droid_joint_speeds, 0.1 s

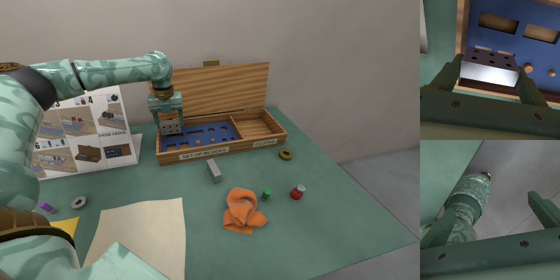R joints 140 74 -102 139 162 -124 110, 297 -285 1107, 0 0 -100, 0 -100 0, 110. L joints 110 59 -104 89 129 -105 100, 517 384 986, -1 1 -100, 62 -79 -1, 76. Torso joints 305. Base. Head 26 43. Camera 154 36 1346, 66 32 -68, 43 -90 0

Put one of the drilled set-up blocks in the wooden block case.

[0.00, 0.00, 0.00, 0.00, 0.00, 0.00, -0.01, 0.00, -0.16, -0.25, 0.07, -0.64, -0.01, 0.04, -0.40, 0.40, 0.000, 0.000, 0.000, 0.00, 0.00, 0.00]
